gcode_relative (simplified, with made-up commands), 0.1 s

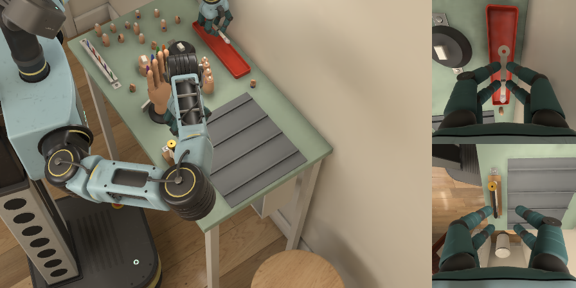R 363 -113 971, 0 0 -100, 97 24 0, 35, tips 18 -25 131, 19 26 131, -19 25 131, -19 -25 131. L 579 272 860, 10 3 -99, 96 24 10, 7, tips 19 11 131, 19 -12 131, -19 -12 131, -19 10 131. Base. Camera 149 -933 2227, 18 50 -85, 94 -34 -1

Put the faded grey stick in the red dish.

T1 G91 G1 X0.0 Y0.0 Z0.0 A0.0 B0.0 C0.0 S35.0
T2 G91 G1 X0.4 Y-0.6 Z-0.1 A0.0 B0.0 C0.0 S0.0
